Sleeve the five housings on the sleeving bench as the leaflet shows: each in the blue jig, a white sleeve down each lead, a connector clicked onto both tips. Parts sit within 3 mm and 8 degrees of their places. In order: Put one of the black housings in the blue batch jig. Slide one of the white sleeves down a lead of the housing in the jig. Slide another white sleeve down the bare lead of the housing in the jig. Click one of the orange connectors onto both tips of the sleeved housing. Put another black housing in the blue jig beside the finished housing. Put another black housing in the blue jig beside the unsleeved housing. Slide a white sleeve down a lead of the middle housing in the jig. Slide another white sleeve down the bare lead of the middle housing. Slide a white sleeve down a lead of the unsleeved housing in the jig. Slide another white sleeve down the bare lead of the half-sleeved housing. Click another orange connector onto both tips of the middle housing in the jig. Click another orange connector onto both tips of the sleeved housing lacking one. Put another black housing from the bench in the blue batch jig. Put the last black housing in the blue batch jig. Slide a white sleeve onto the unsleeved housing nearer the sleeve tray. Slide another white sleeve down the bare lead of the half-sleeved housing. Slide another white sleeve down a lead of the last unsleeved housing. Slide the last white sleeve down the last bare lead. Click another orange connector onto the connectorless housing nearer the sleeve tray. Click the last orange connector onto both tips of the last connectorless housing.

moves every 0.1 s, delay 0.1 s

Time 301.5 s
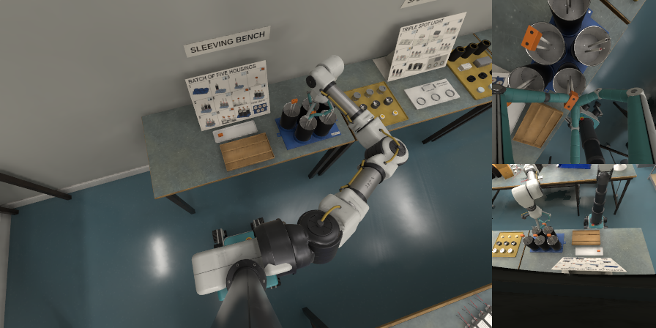C569 R577735400503600491530491405007t500485665i504506665m495506664e610669321

hold
hold
Ri493483489m506484491
hold
hold
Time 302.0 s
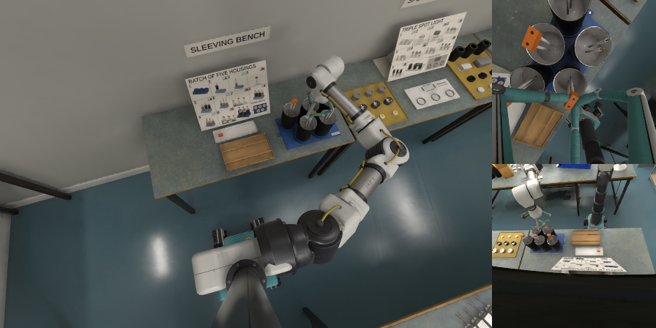C569 R577735400503600492530492405007t500485665i504506664m495506664e610669320

R499503499
R499506498
R499510498
R499513498
R499514498
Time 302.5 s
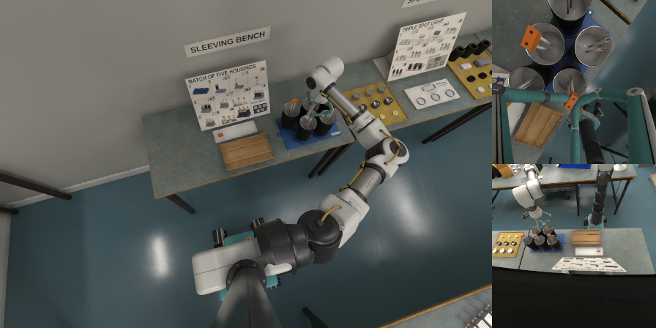C569 R577736400503600492530492405007t500485665i504506664m495506663e610669320

R499514499
R499511499t500518491i494483491m505484493
Rt500519490i487489490m513490491
hold
